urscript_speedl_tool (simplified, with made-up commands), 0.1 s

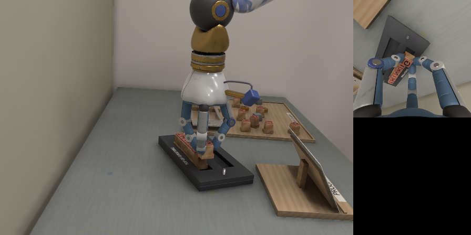R 66 275 657, 2 100 3, -92 4 -39, 14, tips 0 -27 146, 8 5 145, -8 5 146. Base. Camera 347, 2 32 95, 100 -6 0

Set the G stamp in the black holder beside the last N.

speedl(in_tool([0.003, 0.000, 0.054, 0.00, 0.00, 0.00]), a=5)
rq_move(255)
set_thumb([0.000, 0.000, 0.000])
set_index([0.000, 0.000, 0.000])
set_middle([0.000, 0.000, 0.000])
set_base([0.000, 0.000, 0.00])
